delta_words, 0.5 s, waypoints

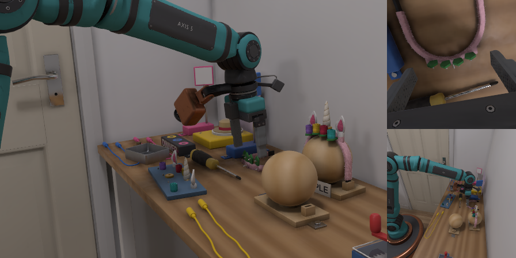R 112 299 1076, 8 100 3, 40 0 -92, 102. Base. Camera 352, -1 23 97, 100 6 0

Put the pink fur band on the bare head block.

R left 1 down 39 tipaway 0 close 1 B500500500
